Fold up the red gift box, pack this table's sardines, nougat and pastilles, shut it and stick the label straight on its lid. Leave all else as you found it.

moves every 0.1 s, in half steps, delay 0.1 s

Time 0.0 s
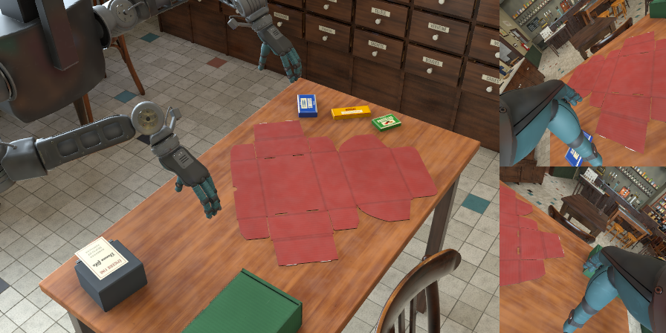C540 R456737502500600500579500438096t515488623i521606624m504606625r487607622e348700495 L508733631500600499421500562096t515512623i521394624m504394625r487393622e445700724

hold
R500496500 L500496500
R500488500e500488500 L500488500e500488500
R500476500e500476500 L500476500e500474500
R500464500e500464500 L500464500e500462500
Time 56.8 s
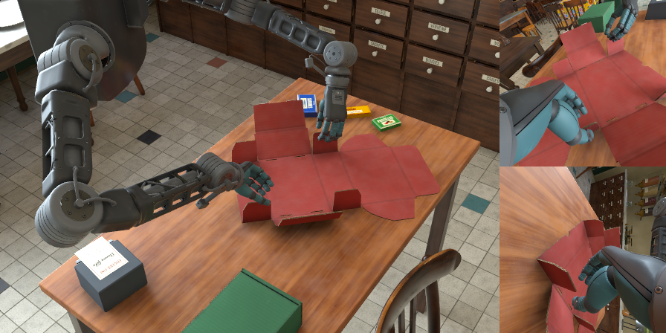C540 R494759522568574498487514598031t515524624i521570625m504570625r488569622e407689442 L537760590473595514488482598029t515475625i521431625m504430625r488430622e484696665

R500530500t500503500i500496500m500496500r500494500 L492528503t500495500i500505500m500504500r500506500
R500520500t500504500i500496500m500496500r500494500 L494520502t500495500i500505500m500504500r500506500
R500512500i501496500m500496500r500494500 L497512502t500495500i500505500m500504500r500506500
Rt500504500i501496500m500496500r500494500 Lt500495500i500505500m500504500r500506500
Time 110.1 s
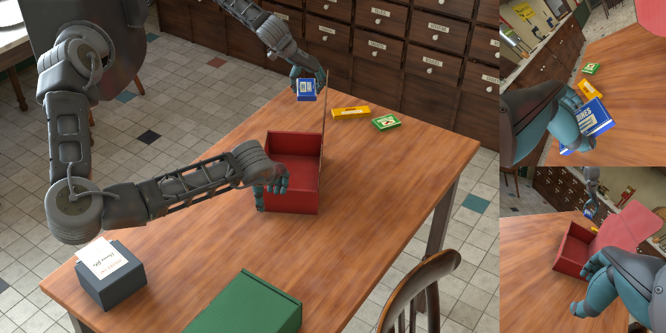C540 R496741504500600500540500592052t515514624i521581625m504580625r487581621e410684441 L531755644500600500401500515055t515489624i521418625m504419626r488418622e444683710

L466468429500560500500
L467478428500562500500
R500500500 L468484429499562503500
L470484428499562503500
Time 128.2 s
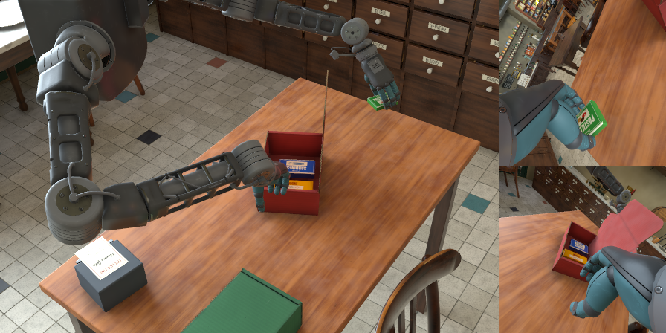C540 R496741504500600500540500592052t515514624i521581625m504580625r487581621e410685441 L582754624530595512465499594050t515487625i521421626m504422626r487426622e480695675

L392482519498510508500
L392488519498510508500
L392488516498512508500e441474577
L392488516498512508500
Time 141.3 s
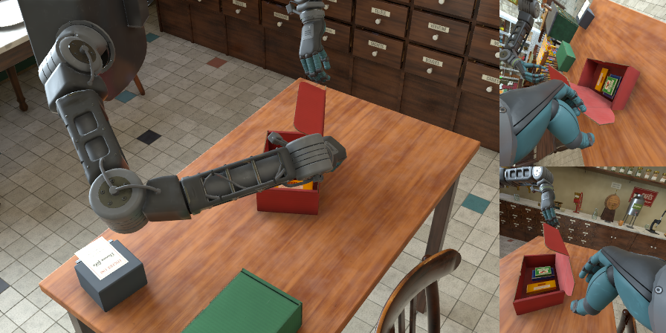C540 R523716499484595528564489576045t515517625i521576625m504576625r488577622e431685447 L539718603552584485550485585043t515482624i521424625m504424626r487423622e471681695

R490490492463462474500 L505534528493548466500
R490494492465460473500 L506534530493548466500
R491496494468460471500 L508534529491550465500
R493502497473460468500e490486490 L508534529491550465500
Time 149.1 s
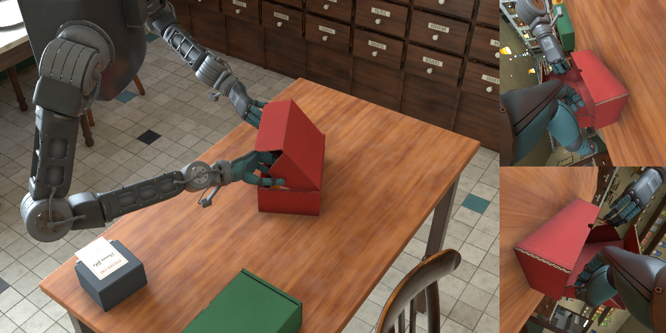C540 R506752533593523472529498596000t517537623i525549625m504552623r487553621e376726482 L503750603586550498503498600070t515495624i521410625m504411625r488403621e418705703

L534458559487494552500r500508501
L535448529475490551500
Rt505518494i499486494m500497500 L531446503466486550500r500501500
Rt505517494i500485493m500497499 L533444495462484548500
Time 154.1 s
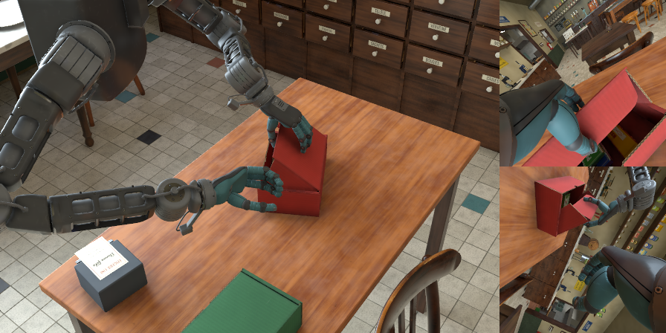C540 R500722483594521472529498596032t515523624i521570625m505570625r488570622e364689450 L512747559514599493411516542066t515494625i521412625m504413625r487416621e469715663

L477526506495500489500t501496500
L478526503t500498500i500504500m500502500
L480524502498502497500t500499500
L487516502t499498500m501504500
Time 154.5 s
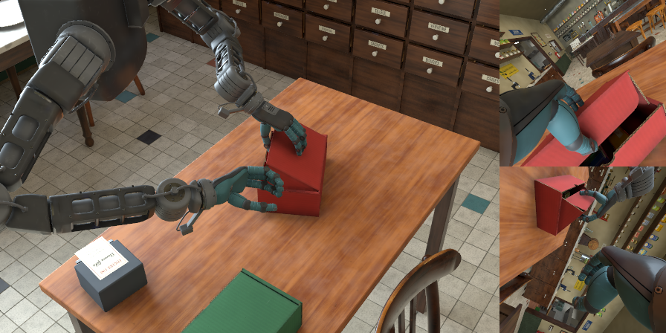C540 R500722483594521472529498596032t515523624i521570625m505570625r488570622e364689450 L509751559522597490412524542070t516494624i521408625m503409625r487416621e465717666

Lt499496500i500507501m501505500
L494506499502500503500t498494500m501506500
hold
hold
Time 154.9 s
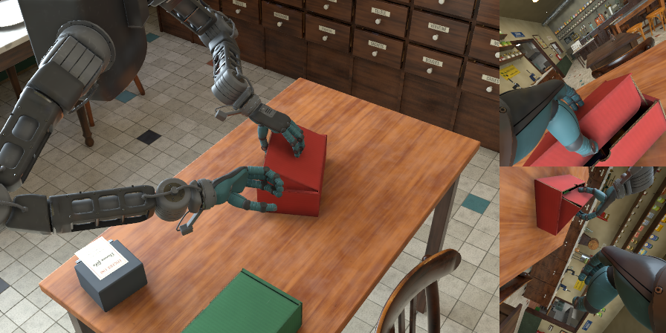C540 R500722483594521472529498596032t515523624i521570625m505570625r488570622e364689450 L508752560523597489413526542071t515495624i521408625m503409625r487416621e464717666

hold
hold
R497502499
hold
R497502499
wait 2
L493506500511502524500t498496500i500505500m501504500e523488487
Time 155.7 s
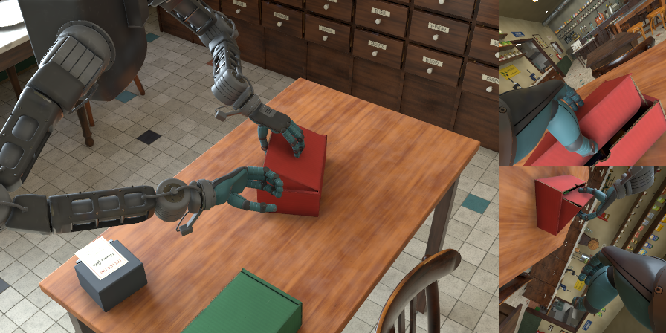C540 R500722483594521472529498596032t515523624i521570625m505570625r488570622e364689450 L508752560523597489413526541071t515495624i521409625m503409625r487416621e464717666

L490504500522502543500t500499500i500501500m500501500
L493504500524502549500t500502500i500498500m500499500r500498500
L490510500522502546500t500503500i500496500m500498500r500496500
L493518500517502535500t500502500i500496500m500498500r500495500
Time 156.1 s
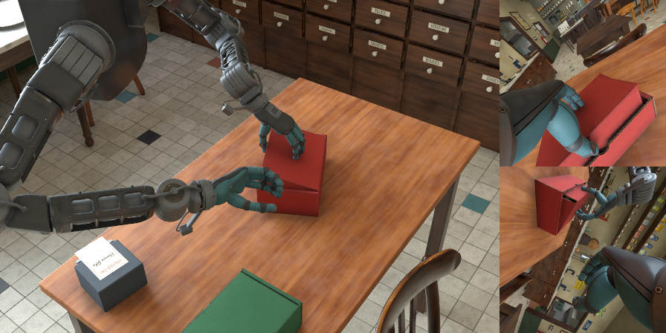C540 R500722483594521472529498596032t515523624i521570625m505570625r488570622e364689451 L506752560498600501410498543078t516499624i520406625m503405625r487415621e471714659

L494522499510502522500t500502500
Li500501500
L496506501m501502501
L497490502
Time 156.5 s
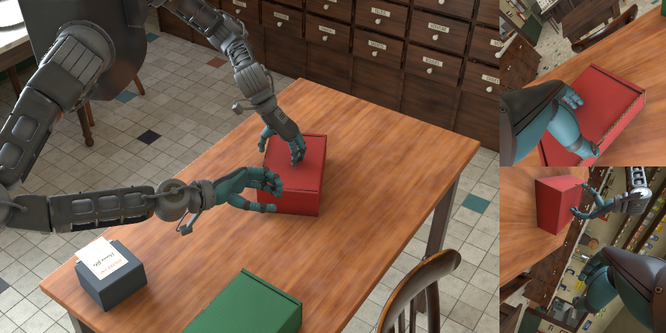C540 R500722483594521472529498596032t515523624i521570625m505570625r488570622e364689451 L505754560486599507411484544082t515500624i520404625m503402624r487411621e472714656

L498468501
L500436500t500501500m501502500r500494500e523480494
L502418499m500501500r500493500e530476491
L503440501e522484492
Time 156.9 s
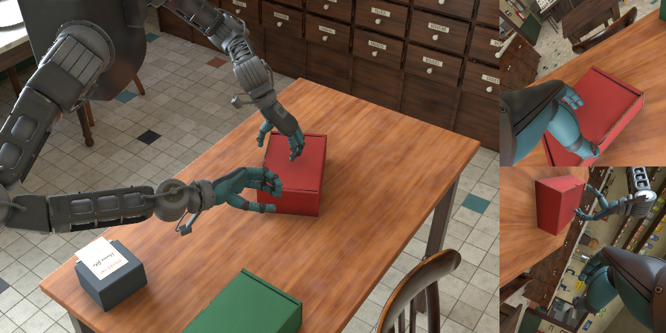C540 R500722483594521472529498596032t515523624i521570625m505570625r488570622e364689450 L505745560485599508412483544081t515501624i520405625m504405625r487408622e476711655

Le507494495
Li500499500
hold
B499500499
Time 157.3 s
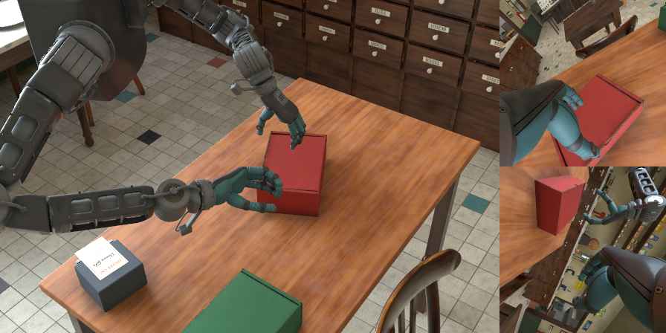C540 R500723483594521472529498596032t515523624i521570625m505570625r488570622e364689450 L505740560485599508412483544082t515502624i520405625m504405625r487405622e477710655

L500500500 B493503492
B484509480
B472516466
B461520453
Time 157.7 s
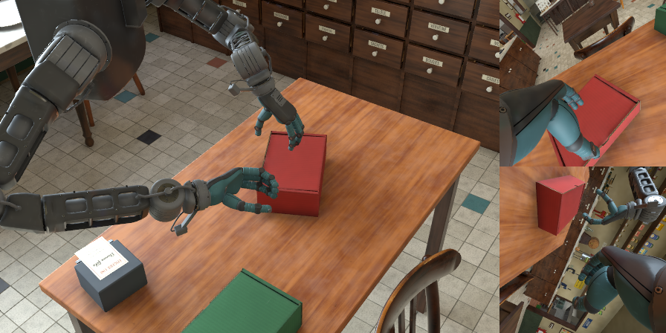C540 R493722482593521468533498595032t515523624i521570625m505570625r488570622e352689457 L501740559485599508413483547082t515502624i520404625m504405625r487405621e475710655

B451523442
B444524434
B440523431
B439521431
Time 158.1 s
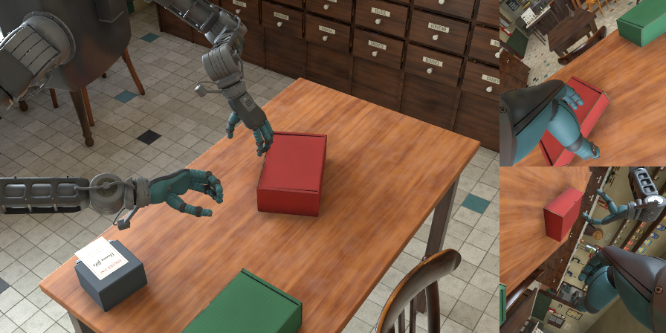C540 R455722481586521453548498587032t515523624i521570625m505570625r488570622e310689482 L477740555487599511423483561082t515502624i520404625m504405625r487405621e468710654

R500500500 B441517434
B446511440
B455507449
B466504461
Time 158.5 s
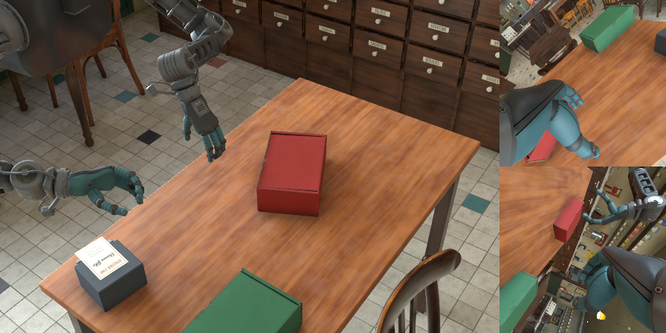C540 R412723485575521438564498577032t515523624i521570625m505570625r488570622e272689510 L447740554489599513436483575082t515502624i520404625m504405625r487405621e457710651

B478502475
B491501490
hold
hold
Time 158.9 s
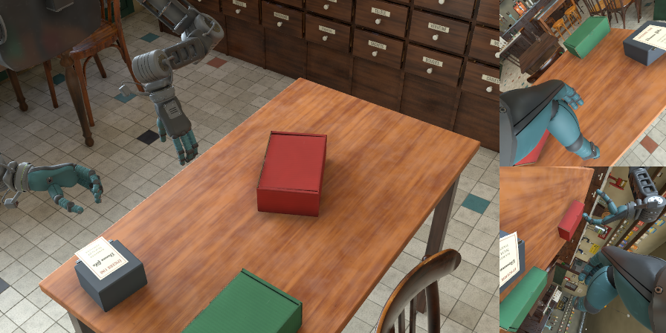C540 R398723487571521433569498573032t515523624i521570625m505570625r488570622e263689517 L437740553490599514440483579082t515502624i520404625m504405625r487405621e455710650

hold
hold
hold
hold
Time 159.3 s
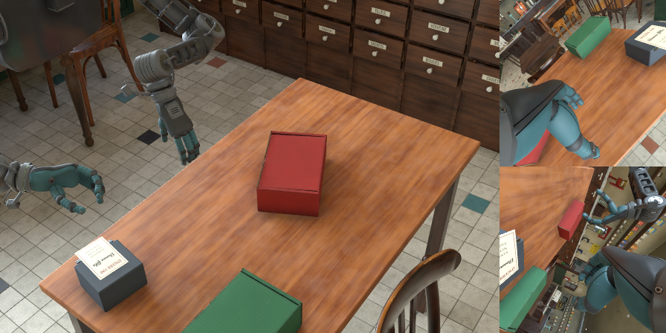C540 R399723486571521433569498573032t515523624i521570625m505570625r488570622e263689517 L438740553490599514440483578082t515502624i520404625m504405625r487405621e455710650

hold
R499502502
R500504509505498498500
R500506516511496497500
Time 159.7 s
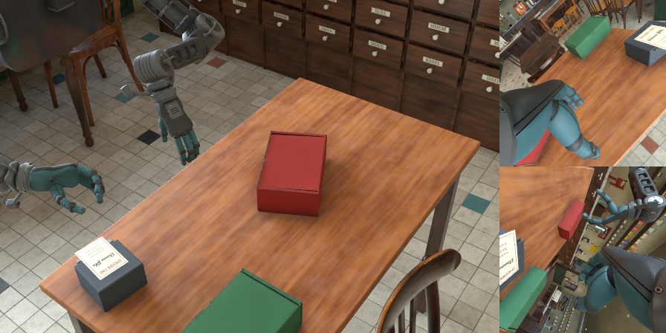C540 R399723486572521433568498573032t515523624i521570625m505570625r488570622e263689517 L438740553490599514440483578082t515502624i520404625m504405625r487405621e455710650

R500508525516496495500
R500510532522496494500e497506510
R501510539526494490500e497508510
R500510541530494487500e498510512
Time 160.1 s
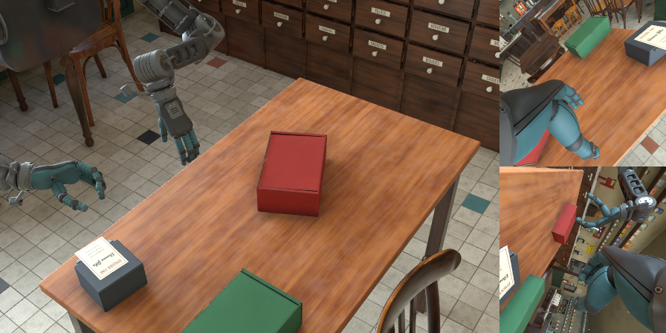C540 R399725493575527439566485574032t515523624i521570625m505570625r488570622e262691519 L438740553490599514440483578082t515502624i520404625m504405625r487405621e455710650

R499504543534494485500e497512517
R498500545539496480500e496510519
R498496540540500477500e494512519
R497492535543504476500e495514520
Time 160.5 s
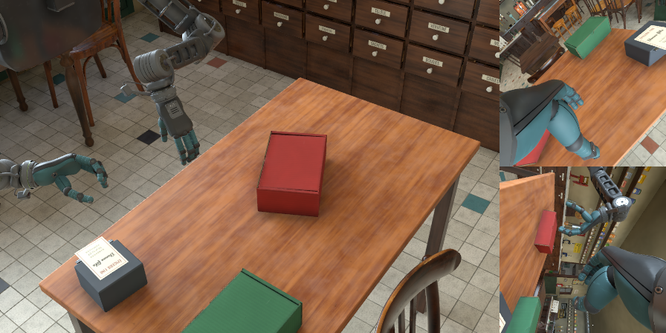C540 R399726502580531449560459568032t515523624i521570625m505570625r488570622e261693523 L438740553490599514440483578082t515502624i520404625m504405625r487405621e455710650

R494488527544510474500e496514523
R489490515545514473500e495514525
R487494502545520473500e495514525
R483500493545524477500e497514526
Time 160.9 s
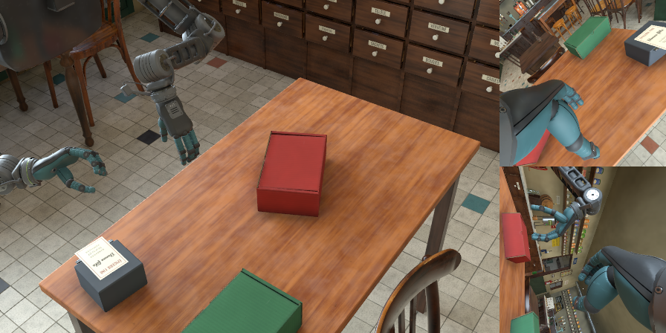C540 R398724507582532453554429545032t515523624i521570625m505570625r488570622e260696528 L438740553490599514440483578082t515502624i520404625m504405625r487405621e455710650

R480508487544528479500e497514526
R476518482542532482500e497514526
R471526477542534487500e497512526
R469534478539534492500e497510526
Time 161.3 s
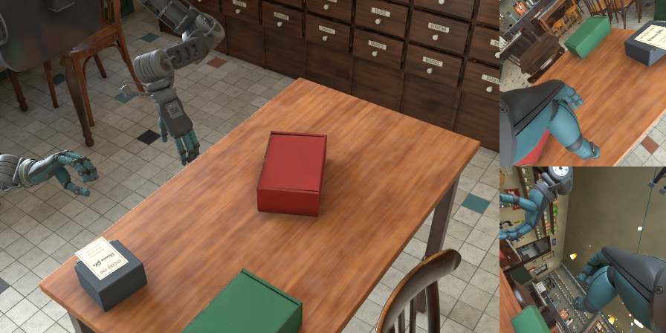C540 R393726503576536446548413509032t515523624i521570625m505570625r488570622e260699534 L438740553490599514440483578082t515502624i520404625m504405625r487405621e455710650

R468542480537534495500e498510524
R469546485534532501500e499510522
R471546491530528503500e498508520
R472542496528524504500e497508517
